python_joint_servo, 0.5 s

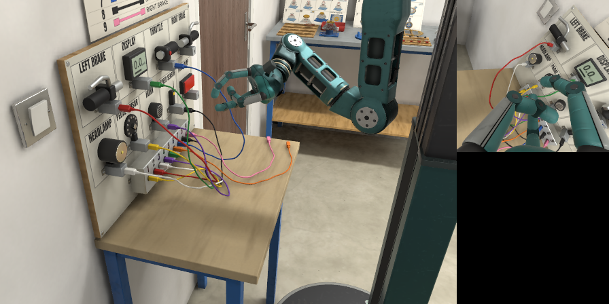R joints 22 -12 134 75 -111 28, 398 107 1128, 76 57 -32, 64 -73 24, 35, tips 0 30 107, 21 12 152, -21 12 152. Torso joints 816. Base. Camera 121 970 1511, 25 -83 -50, -96 -29 0
arm.servo_j([0.381, -0.218, 2.343, 1.306, -1.938, 0.488])
arm.gripper.move(0.035)
arm.move_thumb(0.000, 0.030, 0.107)
arm.move_index(0.021, 0.012, 0.152)
arm.move_middle(-0.021, 0.012, 0.152)
torso.move(0.816)
base.move(0.000, 0.000, 0.000)

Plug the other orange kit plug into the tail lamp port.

arm.servo_j([0.839, -0.468, 2.351, 1.152, -1.953, 0.072])
arm.move_thumb(0.000, 0.029, 0.106)
arm.move_index(0.021, 0.013, 0.153)
arm.move_middle(-0.021, 0.012, 0.153)
